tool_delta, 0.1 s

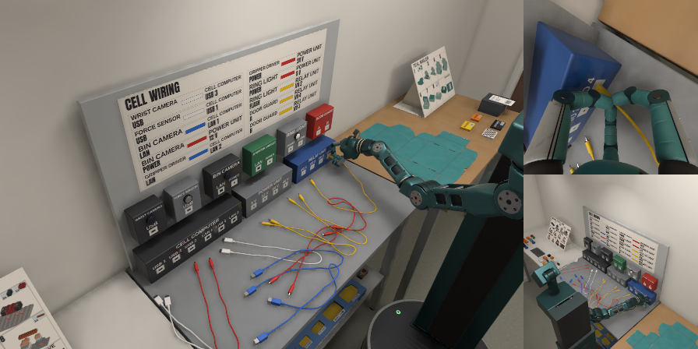R 333 938 1343, -44 78 44, 55 62 -55, 1, tips 0 -5 133, 9 5 137, -9 5 137. Base. Camera 976, 1 61 79, 100 -1 0

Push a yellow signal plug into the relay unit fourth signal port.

R499494504500500500499t500509494i482490484m517490484 B500500500
